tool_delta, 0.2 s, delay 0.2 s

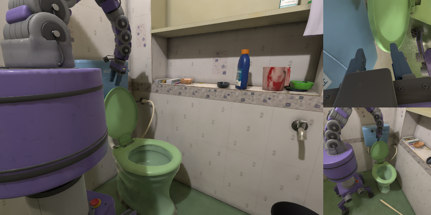R -297 97 1008, -36 92 16, 75 39 -53, 47. Base. Camera 930, 0 26 97, 100 0 0

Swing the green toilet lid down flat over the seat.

R501504536500500500500 B500500500
